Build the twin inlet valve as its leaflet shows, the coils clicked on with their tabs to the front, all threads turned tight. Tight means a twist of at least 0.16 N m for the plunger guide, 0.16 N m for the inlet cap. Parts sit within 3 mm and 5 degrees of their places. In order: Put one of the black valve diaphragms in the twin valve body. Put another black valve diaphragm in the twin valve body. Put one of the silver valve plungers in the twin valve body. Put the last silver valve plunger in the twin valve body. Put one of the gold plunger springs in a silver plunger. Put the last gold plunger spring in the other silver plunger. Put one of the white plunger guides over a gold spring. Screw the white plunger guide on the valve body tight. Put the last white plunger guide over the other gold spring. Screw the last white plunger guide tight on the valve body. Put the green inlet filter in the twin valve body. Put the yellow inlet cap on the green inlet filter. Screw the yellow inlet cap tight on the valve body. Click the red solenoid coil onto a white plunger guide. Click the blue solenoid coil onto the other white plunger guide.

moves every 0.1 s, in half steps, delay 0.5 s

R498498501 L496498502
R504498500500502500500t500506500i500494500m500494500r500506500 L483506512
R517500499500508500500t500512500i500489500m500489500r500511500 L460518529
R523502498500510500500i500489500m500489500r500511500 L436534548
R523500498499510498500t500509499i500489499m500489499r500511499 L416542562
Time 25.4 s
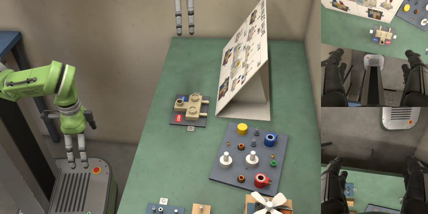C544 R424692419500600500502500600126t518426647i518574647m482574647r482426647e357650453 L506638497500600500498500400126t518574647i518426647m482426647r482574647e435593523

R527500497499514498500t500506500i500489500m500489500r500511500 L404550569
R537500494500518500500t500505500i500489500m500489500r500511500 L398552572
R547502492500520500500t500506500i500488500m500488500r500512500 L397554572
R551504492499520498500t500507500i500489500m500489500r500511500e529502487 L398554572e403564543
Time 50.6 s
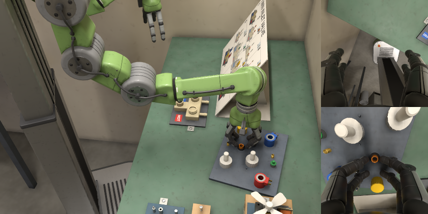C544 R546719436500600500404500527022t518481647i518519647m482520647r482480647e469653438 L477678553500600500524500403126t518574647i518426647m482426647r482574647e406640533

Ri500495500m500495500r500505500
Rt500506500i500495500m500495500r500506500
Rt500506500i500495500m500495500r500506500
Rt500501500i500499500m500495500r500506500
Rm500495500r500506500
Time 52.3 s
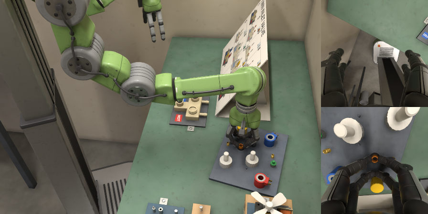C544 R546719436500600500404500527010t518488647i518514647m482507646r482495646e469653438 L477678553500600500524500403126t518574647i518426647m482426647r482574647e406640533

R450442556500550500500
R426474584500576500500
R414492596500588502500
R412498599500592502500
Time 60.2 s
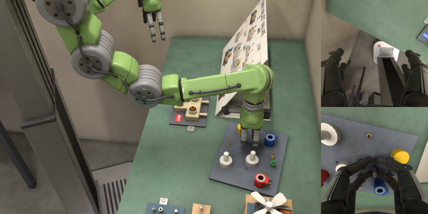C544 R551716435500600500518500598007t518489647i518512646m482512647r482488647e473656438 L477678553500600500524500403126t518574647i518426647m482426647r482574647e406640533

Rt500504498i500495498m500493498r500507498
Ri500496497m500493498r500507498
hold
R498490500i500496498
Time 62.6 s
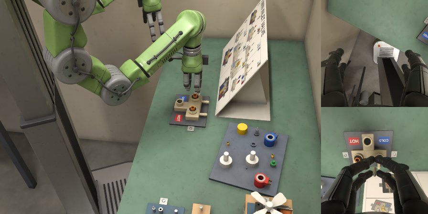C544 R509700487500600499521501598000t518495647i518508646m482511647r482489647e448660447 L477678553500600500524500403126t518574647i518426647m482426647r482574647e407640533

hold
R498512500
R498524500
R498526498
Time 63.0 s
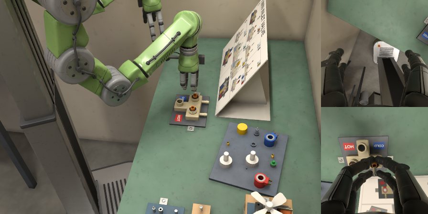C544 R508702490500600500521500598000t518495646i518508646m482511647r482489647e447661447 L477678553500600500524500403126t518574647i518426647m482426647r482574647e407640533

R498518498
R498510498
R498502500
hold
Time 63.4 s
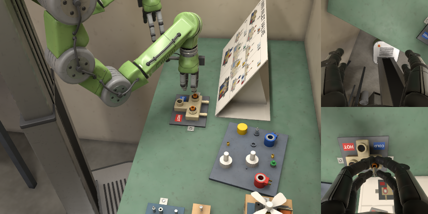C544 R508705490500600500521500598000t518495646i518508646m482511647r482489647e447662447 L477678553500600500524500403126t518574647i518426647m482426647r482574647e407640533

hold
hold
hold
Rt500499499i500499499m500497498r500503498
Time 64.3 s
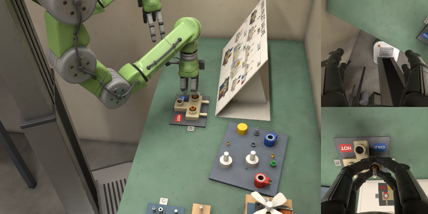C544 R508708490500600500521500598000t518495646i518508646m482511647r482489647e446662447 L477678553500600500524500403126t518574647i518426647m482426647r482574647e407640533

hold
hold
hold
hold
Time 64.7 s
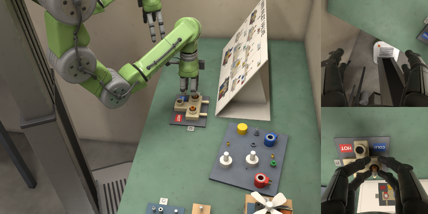C544 R508708490500600500521500598014t518485646i518515647m482515647r482485647e446662447 L477678553500600500524500403126t518574647i518426647m482426647r482574647e407640533

hold
R501476494500498500500t500499500i500501500m500501500
R507454483500496498500
R531456449499488492500
R553472411498480486500
R566484391497474482500
R573492383497472482500
R580498387497472482500
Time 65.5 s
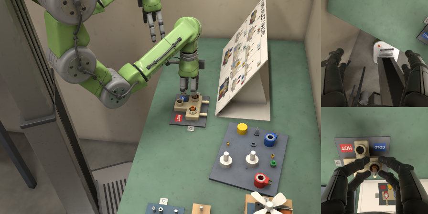C544 R508706490500600500520500598016t518484646i518516647m482516647r482484647e447662447 L477678553500600500524500403126t518574647i518426647m482426647r482574647e407640533

R587498394499474480500
R602496415501476482500
R618498437500476484500
R627502458500480484500
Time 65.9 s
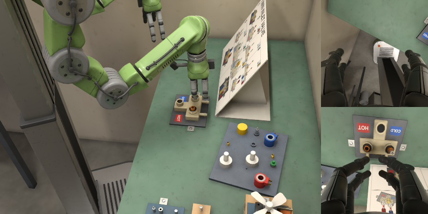C544 R520699471510600500504499600018t518483646i518517647m482517647r482484647e446661443 L477678553500600500524500403126t518574647i518426647m482426647r482574647e407640533

R621510471502482486500
R585528485502488490500
R542542494
R512530498
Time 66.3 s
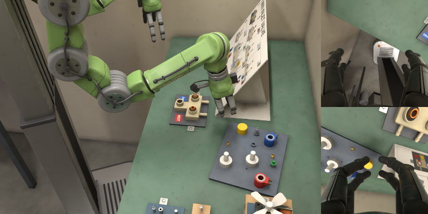C544 R541699451521598504486499599018t518483646i518517647m482517647r482484647e457660441 L477678553500600500524500403126t518574647i518426647m482426647r482574647e407640533

R502508500499500496500
R498500502
hold
R498504502
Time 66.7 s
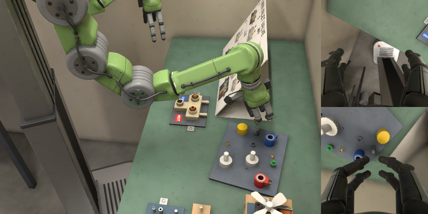C544 R561702446527596508475499597018t518483646i518517647m482517647r482484647e469657440 L477678553500600500524500403126t518574647i518426647m482426647r482574647e406640533

R501522504
R501540506
R501542504
R498530500
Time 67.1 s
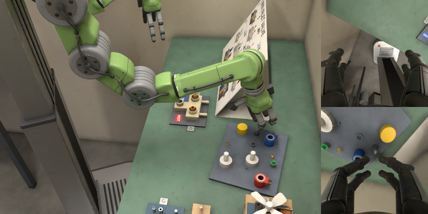C544 R563706446529596508474500597018t518483646i518517647m482517647r482484647e469658440 L477678553500600500524500403126t518574647i518426647m482426647r482574647e406640533

R498516498
R498504500
hold
hold
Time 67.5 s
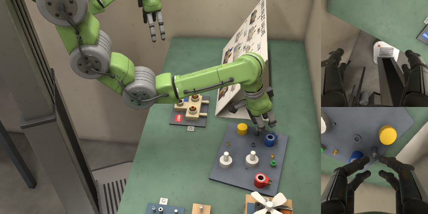C544 R564712447528596508474500597018t518483646i518517647m482517647r482484647e469659440 L477678553500600500524500403126t518574647i518426647m482426647r482574647e406640533

Rt500502500i500497500m500497500r500503500
Rt500504500i500495500m500495500r500505500
Rt500504500i500495500
Rt500504500i500495500m500495500r500505500
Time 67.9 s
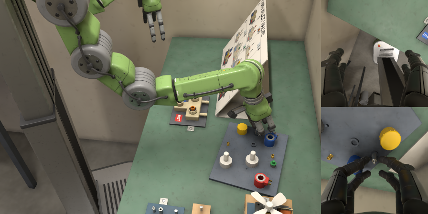C544 R564715447529595508474500597018t518483646i518517647m482517647r482484647e469659440 L477678553500600500524500403126t518574647i518426647m482426647r482574647e406640533

Rt500504500i500494500m500495500r500505500
Rt500504500i500494500m500495500r500505500
Rt500499500i500499499m500495500r500505500
Ri500500499m500495500r500505500
Rt500504498i500493497m500496498r500504498
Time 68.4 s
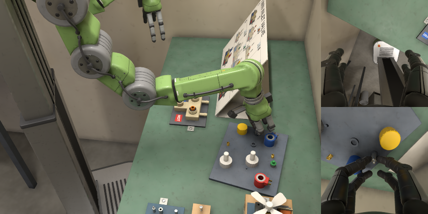C544 R564715447529595508474500597009t518487646i518512647m482512647r482488647e469659440 L477678553500600500524500403126t518574647i518426647m482426647r482574647e406640533

Rt500509497i500489496m500493496r500507496
Rm500493496
hold
Rt500506498i500489496
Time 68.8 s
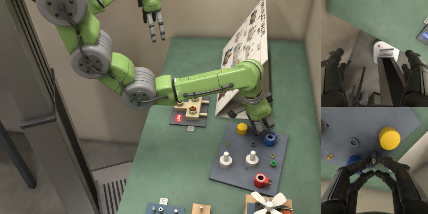C544 R564715447529595508474500597008t518487647i518511647m482508647r482493647e469659440 L477678553500600500524500403126t518574647i518426647m482426647r482574647e406640533

hold
hold
R498482500
R498462500
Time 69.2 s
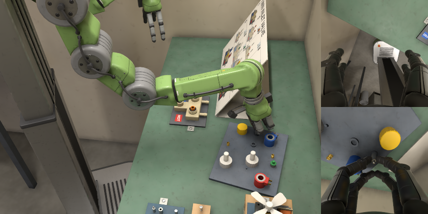C544 R564715447529595508474500597005t518489646i518510647m482506646r482494646e469659440 L477678553500600500524500403126t518574647i518426647m482426647r482574647e406640533

R496434501
R486414502
R451422508500502500500
R411444516500506500500
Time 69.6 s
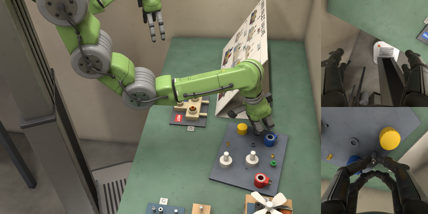C544 R564715447529596508474500597005t518488647i518509647m482506646r482494646e469659440 L477678553500600500524500403126t518574647i518426647m482426647r482574647e406640533

R381470530500508502500
R371488544500510502500
R374500562500512502500
R382502577500512502500
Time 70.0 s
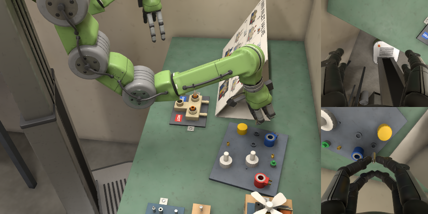C544 R560699447529595507475500597005t518488647i518509647m482506646r482494646e466658440 L477678553500600500524500403126t518574647i518426647m482426647r482574647e406640533

R389504584500512502500
R399508580500510502500
R428526558500508502500
R460540532
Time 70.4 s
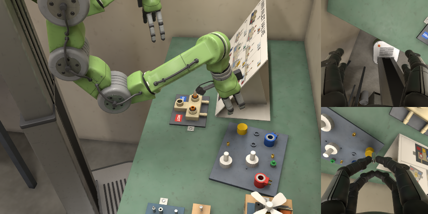C544 R534695456530595505482500598005t518488647i518509647m482506646r482494646e444662441 L477678553500600500524500403126t518574647i518426647m482426647r482574647e406640533

R482530513
hold
hold
R498500500
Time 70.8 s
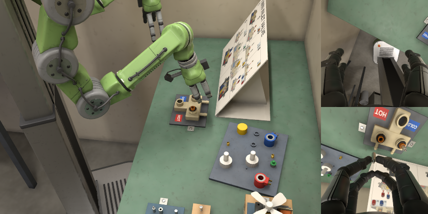C544 R515697472530595502490501599005t518488647i518509647m482506646r482494646e431663437 L477678553500600500524500403126t518574647i518426647m482426647r482574647e407640534

R498502500t500507497i500491496
R498512500
R500524500
R500526500
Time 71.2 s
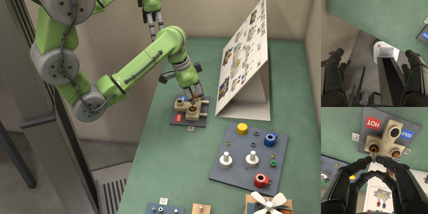C544 R513701473529596503490500600005t518488647i518509647m482506646r482494646e430663436 L477678553500600500524500403126t518574647i518426647m482426647r482574647e407640533

R498520500
R498510500500500500500
hold
hold
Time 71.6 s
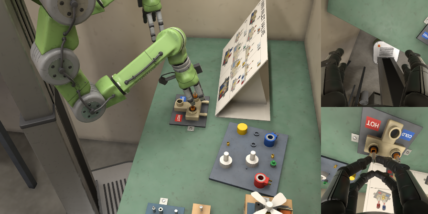C544 R513704473529596503490500600005t518488647i518510647m482506646r482494646e429664435 L477678553500600500524500403126t518574647i518426647m482426647r482574647e407640533

hold
Rt500504499i500495499m500497499r500503499
Rt500499500i500499500m500499500r500501500
Ri500501500m500501500r500499500
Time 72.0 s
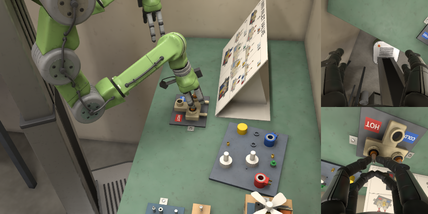C544 R512707474529596503490500600005t518488647i518510647m482506646r482494646e429664435 L477678553500600500524500403126t518574647i518426647m482426647r482574647e407640533

Rt500498500i500501500m500502500r500498500
Rt500498499i500502499m500502499r500498499
Rt500497500i500503500m500503500r500497500
Rt500496500i500505499m500507500r500493500
Rt500498500r500493501
Rt500500499
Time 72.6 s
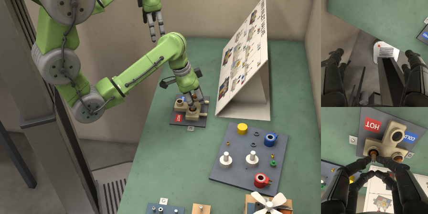C544 R512707474529596503490500600009t518487647i518511648m482508646r482493646e429664435 L477678553500600500524500403126t518574647i518426647m482426647r482574647e407640533

Rt500501500
Rr500498500
Rm500501500
hold
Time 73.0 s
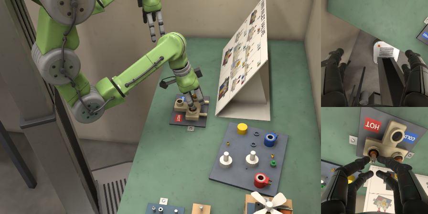C544 R512707474529596503490500600015t518483647i518514647m482512646r482489646e429664435 L477678553500600500524500403126t518574647i518426647m482426647r482574647e407640533

hold
R501476496498502502500
R508454485499504504500
R533456452500510510500
R558474416499516518500
R573490396499520522500
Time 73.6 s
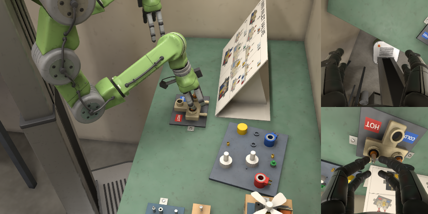C544 R512707474529596503490500600016t518484647i518516647m482516646r482484646e429664435 L477678553500600500524500403126t518574647i518426647m482426647r482574647e407640533

R578498389500522524500
R578502387502524524500
R572506392501522522500
R551518421500516516500
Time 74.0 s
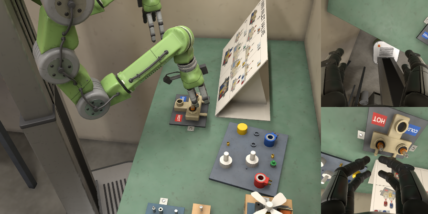C544 R519699464522598500497500600016t518484647i518516647m482516646r482484646e437663439 L477678553500600500524500403126t518574647i518426647m482426647r482574647e407640533

R527528453499510508500
R509522480
hold
R496500503
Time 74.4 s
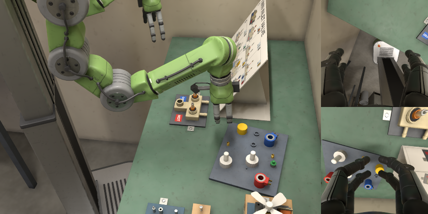C544 R535700441504600500513500599016t518484647i518516647m482516646r482484646e458658440 L477678553500600500524500403126t518574647i518426647m482426647r482574647e406640533

R496500503500500500500
hold
hold
hold
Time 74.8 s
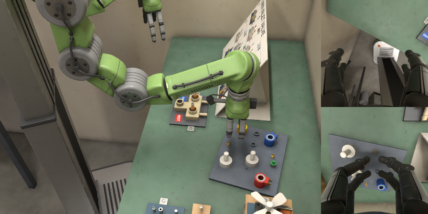C544 R539704434500600500517500598016t518484647i518516647m482516646r482484646e463657438 L477678553500600500524500403126t518574647i518426647m482426647r482574647e406640533

hold
R498522500t500501500i500499500r500501500
R498546500
R498556500
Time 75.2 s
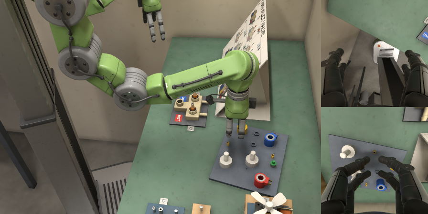C544 R539704435500600500518500598016t518484647i518516647m482516646r482484646e463657438 L477678553500600500524500403126t518574647i518426647m482426647r482574647e406640533

R500554500
R498544500
R498528500
R498512500
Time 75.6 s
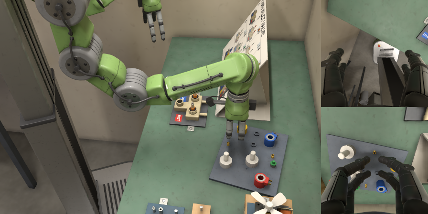C544 R539709435500600500517500598015t518485647i518516647m482516646r482484646e463659438 L477678553500600500524500403126t518574647i518426647m482426647r482574647e406640533

hold
hold
Rt500503500i500497500m500498500r500502500
Rt500505500i500495500m500496500r500504500
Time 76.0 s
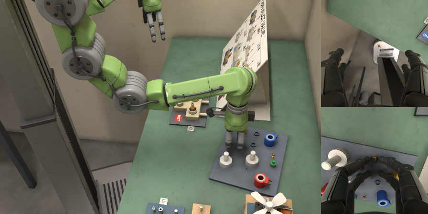C544 R539719435500600500517500598015t518485647i518515647m482516646r482485646e462661438 L477678553500600500524500403126t518574647i518426647m482426647r482574647e406640533

Rt500505500i500495500r500505500
Rt500505500i500495500m500496500r500505500
Rt500501500i500499500m500496500r500505500
Rm500496500r500505500
Rm500496500r500505500
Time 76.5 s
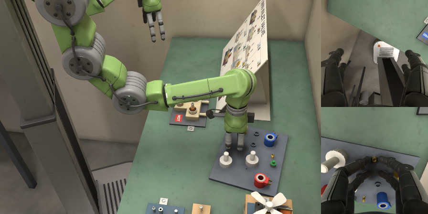C544 R539719435500600500518500598014t518485647i518515647m482516646r482485646e462661438 L477678553500600500524500403126t518574647i518426647m482426647r482574647e406640533

Rm500496500r500504500
Rm500496500
Rt500503499i500497499m500499499r500502499
Rt500506498i500491497m500494497r500507497
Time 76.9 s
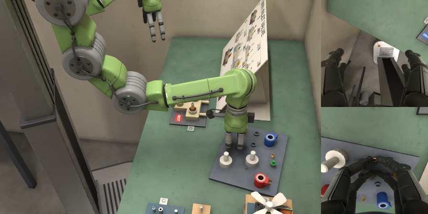C544 R539719435500600500517500598006t518490647i518512647m482511646r482490647e462661438 L477678553500600500524500403126t518574647i518426647m482426647r482574647e406640533

hold
Rr500507497
hold
hold
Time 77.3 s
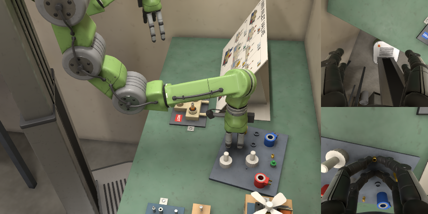C544 R539719435500600500517500598007t518489647i518512647m482508647r482494647e462661438 L477678553500600500524500403126t518574647i518426647m482426647r482574647e406640533

R498478500t500506498
R498452500
R498426502
R493412509
R480422542
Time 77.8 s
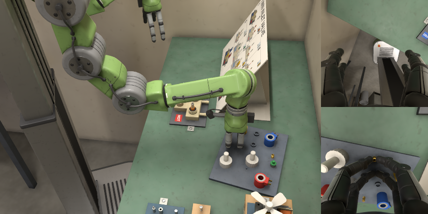C544 R539719435500600500517500598005t518490647i518511647m482507646r482495646e462661438 L477678553500600500524500403126t518574647i518426647m482426647r482574647e406640533

R467444576
R455472604500498502500
R449490617
R448498621
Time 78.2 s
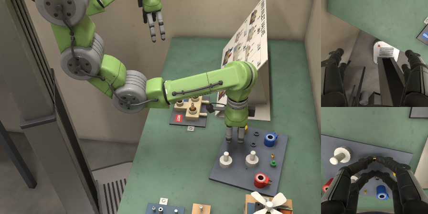C544 R539708435501600500517500598005t518490647i518511647m482507646r482495646e463658438 L477678553500600500524500403126t518574647i518426647m482426647r482574647e406640533

R450500619500498500500
R449502615
R450500611
R459500589
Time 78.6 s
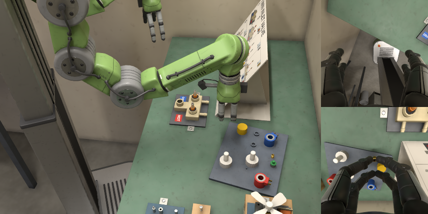C544 R533698449501600500517500599005t518490647i518511647m482507646r482495646e459657442 L477678553500600500524500403126t518574647i518426647m482426647r482574647e406640533

R471500563
R485500531
R493498509
hold
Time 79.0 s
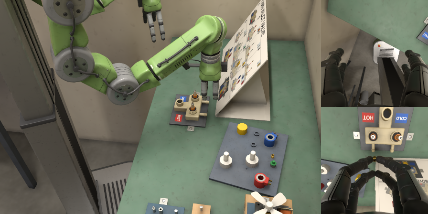C544 R521698477501600499516501599005t518490647i518511647m482507646r482495646e454659448 L477678553500600500524500403126t518574647i518426647m482426647r482574647e407640533

hold
hold
hold
R500516500
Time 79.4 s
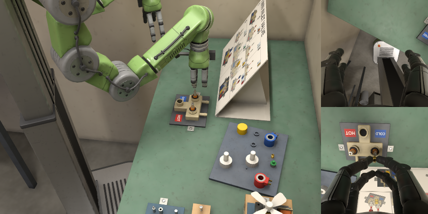C544 R516698488501600499516501599005t518490647i518511647m482507646r482495646e454659450 L477678553500600500524500403126t518574647i518426647m482426647r482574647e406640533

R500530500
R500530500
R500522498502500500500
hold
